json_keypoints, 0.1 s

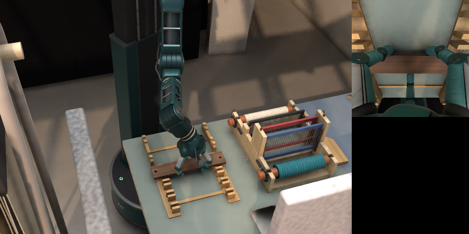R 441 -224 35, 0 0 -100, -81 -58 0, 77, tips 0 -48 153, 39 22 152, -41 24 153. Base. Camera 1128 -937 1238, -53 49 -70, 67 75 2
{"arm": {"points": [440.6, -223.9, 154.9, 480.1, -195.7, 34.9, 401.1, -252.2, 34.9], "thumb": [0.0, -48.3, 152.5], "index": [38.7, 22.4, 152.4], "middle": [-41.1, 23.7, 152.5]}, "base": [0.0, 0.0, 0.000]}

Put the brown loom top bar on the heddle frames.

{"arm": {"points": [440.1, -223.7, 149.4, 474.7, -199.4, 29.5, 406.1, -248.6, 29.4], "thumb": [0.0, -37.0, 152.5], "index": [28.8, 16.4, 152.3], "middle": [-43.1, 24.7, 152.5]}}
